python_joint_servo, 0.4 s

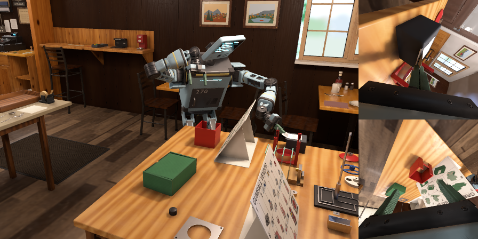R joints 142 45 -70 121 90 -105 59, 472 -189 342, 49 0 -87, -23 97 -13, 100. L joints 119 29 -112 74 13 -56 30, 791 272 91, 90 27 -33, 24 34 91, 0. Torso joints 335. Base. Camera 2261 -699 759, -92 20 -34, 21 98 1
right.servo_j([2.470, 0.785, -1.225, 2.106, 1.576, -1.824, 1.037])
right.gripper.move(0.100)
left.servo_j([2.075, 0.513, -1.953, 1.287, 0.223, -0.981, 0.530])
left.gripper.move(0.000)
torso.move(0.335)
base.move(0.000, 0.000, 0.000)

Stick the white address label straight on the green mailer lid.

right.servo_j([2.471, 0.786, -1.224, 2.107, 1.576, -1.824, 1.038])
left.servo_j([2.086, 0.523, -1.949, 1.310, 0.235, -0.992, 0.520])
